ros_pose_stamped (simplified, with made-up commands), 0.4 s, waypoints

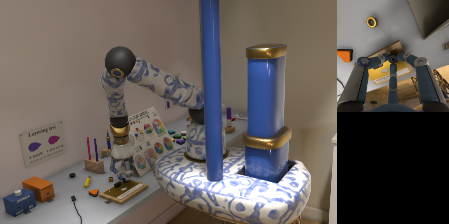R 389 93 42, 0 -1 -100, -85 -52 0, 20, tips 0 -18 147, 16 10 147, -14 9 146. Base. Camera -543 996 644, 59 -77 -26, -80 -59 -6
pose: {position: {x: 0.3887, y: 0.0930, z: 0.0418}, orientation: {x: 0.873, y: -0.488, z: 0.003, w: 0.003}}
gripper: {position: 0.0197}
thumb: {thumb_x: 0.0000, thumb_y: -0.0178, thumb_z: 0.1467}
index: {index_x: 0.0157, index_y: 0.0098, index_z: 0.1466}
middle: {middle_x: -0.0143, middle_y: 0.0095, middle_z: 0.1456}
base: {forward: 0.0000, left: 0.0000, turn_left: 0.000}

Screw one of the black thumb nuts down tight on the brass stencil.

pose: {position: {x: 0.3881, y: 0.0939, z: 0.0445}, orientation: {x: 0.957, y: -0.291, z: -0.001, w: 0.002}}
gripper: {position: 0.0262}
thumb: {thumb_x: 0.0000, thumb_y: -0.0208, thumb_z: 0.1465}
index: {index_x: 0.0190, index_y: 0.0116, index_z: 0.1459}
middle: {middle_x: -0.0180, middle_y: 0.0117, middle_z: 0.1456}
